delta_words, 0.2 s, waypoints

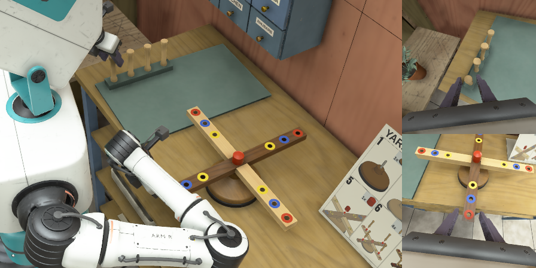R -4 1096 831, 39 89 25, 54 0 -84, 62. L -199 1087 1322, 21 87 45, 90 1 -44, 44. Base. Camera 2002, 5 73 68, 100 -7 0

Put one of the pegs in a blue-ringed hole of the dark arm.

R left 1 down 11 tipaway 0 L down 27 tipaway 0 B500500500
